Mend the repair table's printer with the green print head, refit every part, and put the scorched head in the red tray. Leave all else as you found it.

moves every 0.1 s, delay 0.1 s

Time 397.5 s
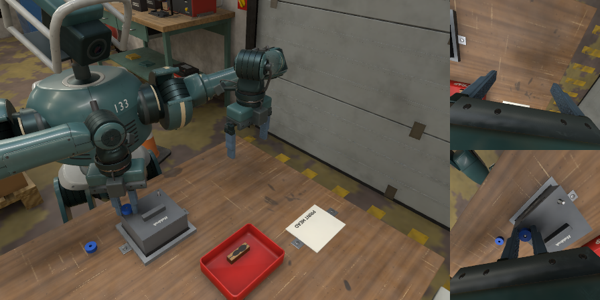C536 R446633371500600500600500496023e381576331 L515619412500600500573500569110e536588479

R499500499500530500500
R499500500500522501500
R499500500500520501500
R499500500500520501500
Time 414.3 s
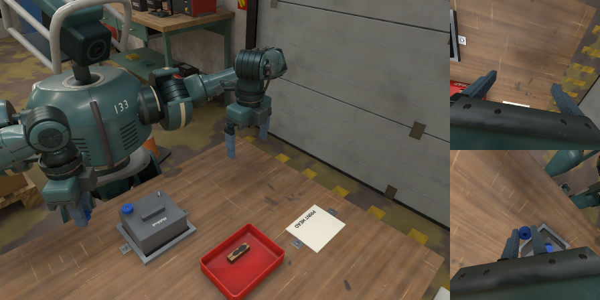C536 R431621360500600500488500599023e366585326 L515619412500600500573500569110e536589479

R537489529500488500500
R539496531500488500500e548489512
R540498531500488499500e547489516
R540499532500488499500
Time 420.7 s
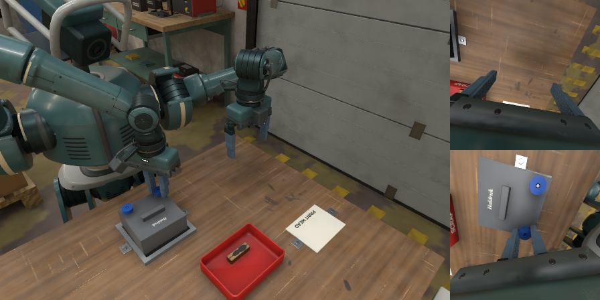C536 R461633384500600500415500553023e396540373 L515619412500600500573500569110e536589479

hold
hold
R500501500500475500510
R500501500500450500500
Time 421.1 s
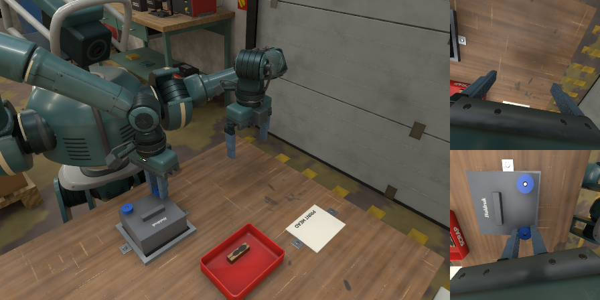C536 R461633384500600500418500558023e396540374 L515619412500600500573500569110e536589479

R500501500500439500500
R500500500500439499500
R500500500500439499500
R500500499500439500500
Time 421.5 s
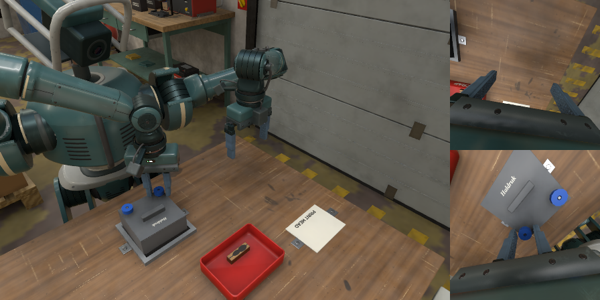C536 R461633384500600500404500472033e396549359 L515619412500600500573500569110e536589479

R500500500499439500500
R500500500499439500500
R500500500500439500500
R501500500500439500500e503519484
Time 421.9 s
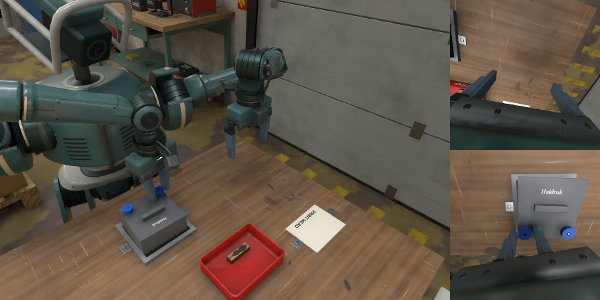C536 R461633384500600500451500413033e396555351 L515619412500600500573500569110e536589479

R500500500500439499500
R500500500500439500500
R500501500500439500500
R500501500500439500500e503517490
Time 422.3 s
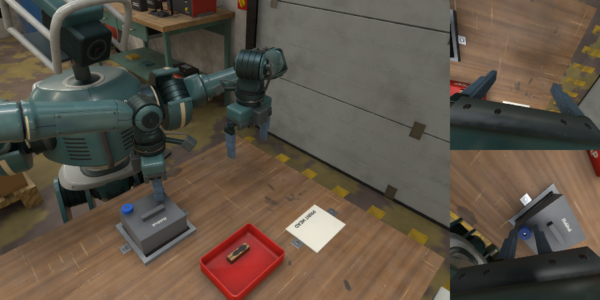C536 R461633384500600500547500412033e398566343 L515619412500600500573500569110e536589479

R499500500500439500500
R500500500500439499500
R501500500500439499500
R500500500499439500500
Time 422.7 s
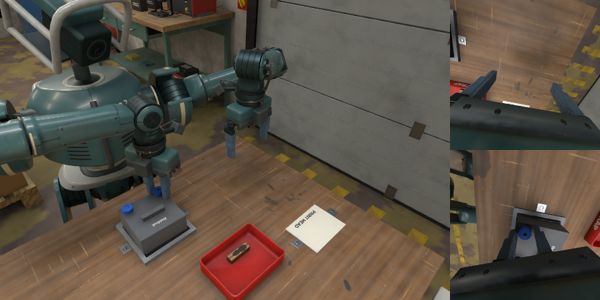C536 R461633384501600500598500481033e399574339 L515619412500600500573500569110e536589479

R500500500499439500500e504513496
R500500500500439500500
R500500500500439500500
R500500500500439500500
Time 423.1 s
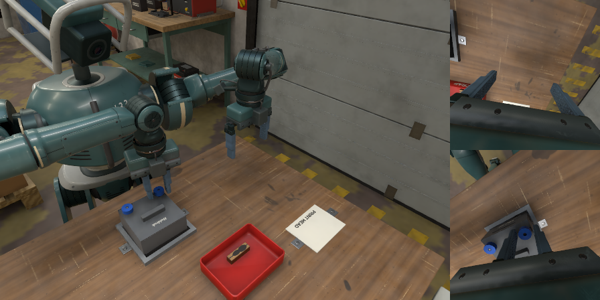C536 R461632384500600500577499564033e401580337 L515619412500600500573500569110e536589479

R500500501500439500500
R500500501500439500500
R500501500499439500500e504511499
R500500500500447500485
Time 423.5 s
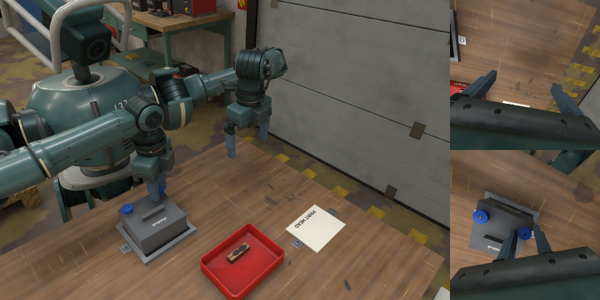C536 R461632384500600501499499600033e403587336 L515619412500600500573500569110e536589479

R500500500500488500500
R500500500500533500500
R500500500500556500500e496486502
R500500500500561500500
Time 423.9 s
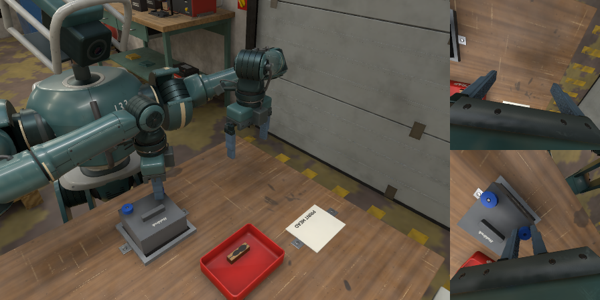C536 R461632385500600501500499600023e402585337 L515619412500600500573500569110e536589479

R500500500500562500500
R500500500500561500500
R500500500500561500500e496484504
R500501500500561500500
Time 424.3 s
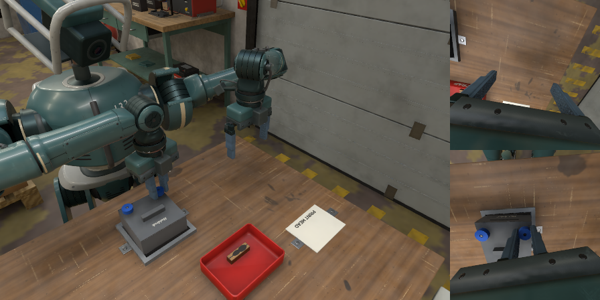C536 R461632384501600500578500563023e401579338 L515619412500600500573500569110e536589479

R500501500500561501500
R500500500501562501500e496482506
R500500500501562500500
R500501500500561500500
